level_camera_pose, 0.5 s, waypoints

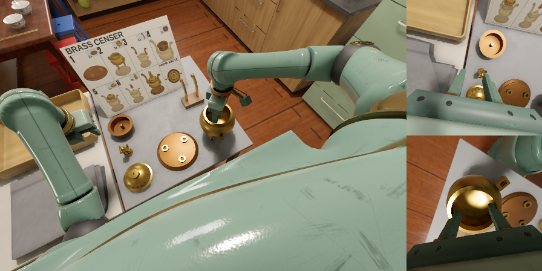R 56 513 344, 0 100 0, -38 0 -93, 60. L -366 470 231, -12 97 23, 89 0 45, 38. Base. Camera 655, 0 90 44, 100 0 0
R514628336500600500462500407060 L408618308488597523589500545038 B500500500

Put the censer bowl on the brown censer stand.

R514630336500600500462500407082
